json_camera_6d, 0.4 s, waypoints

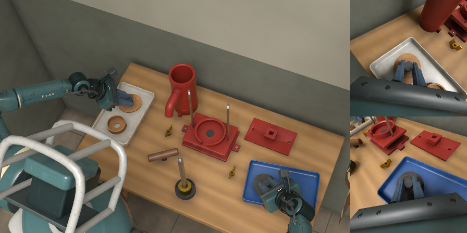R 280 207 1596, -28 -24 93, 88 -44 16, 20. L -160 -56 1794, 71 23 67, 21 83 -51, 20. Base. Camera 1532, -9 -50 -86
{"right": {"position": [0.280, 0.207, 1.596], "rotation": [-0.374, -0.864, -0.338, 0.883, -0.443, 0.156], "gripper": 0.020}, "left": {"position": [-0.160, -0.056, 1.794], "rotation": [0.677, -0.500, -0.540, 0.208, 0.834, -0.511], "gripper": 0.020}, "base": [0.000, 0.000, 0.000]}

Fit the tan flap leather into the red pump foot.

{"right": {"position": [0.280, 0.209, 1.598], "rotation": [-0.376, -0.863, -0.338, 0.881, -0.446, 0.157], "gripper": 0.000}, "left": {"position": [-0.161, -0.061, 1.786], "rotation": [0.677, -0.500, -0.540, 0.208, 0.834, -0.511], "gripper": 0.000}, "base": [0.000, 0.000, 0.000]}
